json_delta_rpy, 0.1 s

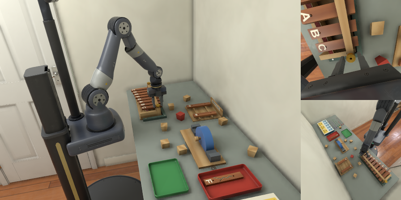R 434 78 86, 0 0 -100, 99 -12 0, 40. Base. Camera -17 -1040 737, 30 84 -45, 92 -38 -9

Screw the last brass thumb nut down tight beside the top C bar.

{"arm": {"position": {"x": 0.5, "y": 0.1, "z": -0.5}, "rotation": {"roll": 0.0, "pitch": 0.1, "yaw": 2.0}, "grip": 0.12}}
